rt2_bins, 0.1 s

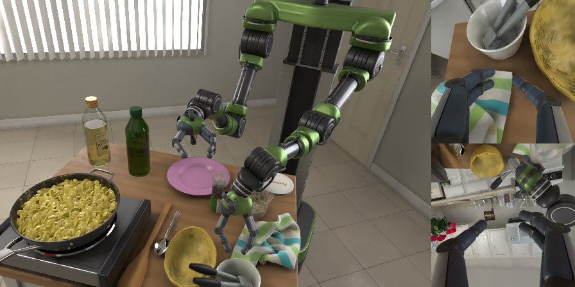R 771 -138 230, 76 60 -24, -61 79 5, 55, tips 0 -37 145, 12 35 147, -12 35 147. L 873 48 44, 52 31 -79, 19 -95 -25, 29, tips 0 24 145, 12 -22 146, -12 -22 146. Camera 1449 206 725, -79 -34 -52, -43 90 7

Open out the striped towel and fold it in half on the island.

0 128 128 128 128 128 128 143 128 128 128 128 128 128 128 128 128 128 128 123 128 128 128 195 128 128 128 128 128 128 128 128 128
